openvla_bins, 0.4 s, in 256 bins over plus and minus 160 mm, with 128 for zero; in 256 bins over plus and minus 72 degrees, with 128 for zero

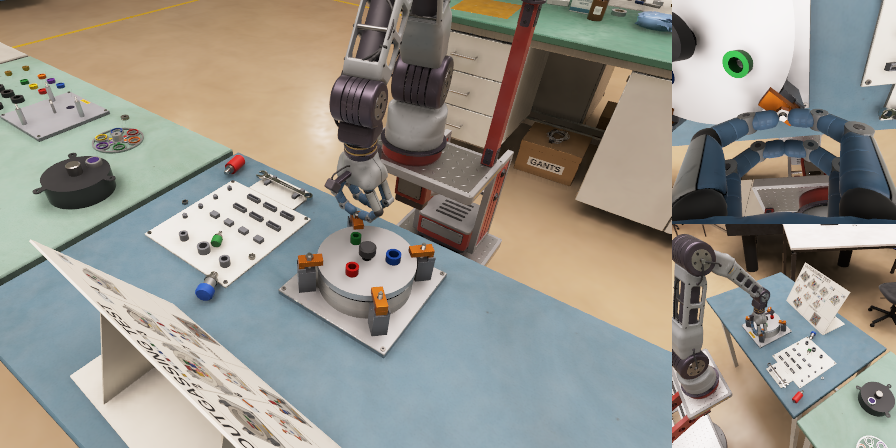R 55 -26 929, 7 69 72, -75 -44 49, 8, tips 18 -12 130, 18 12 131, -18 6 129, -18 -6 129. Base. Camera 665, 2 -77 -64

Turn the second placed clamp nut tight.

133 135 120 126 187 178 0 128 126 130 128 132 131 128 131 130 128 125 130 128 128 128
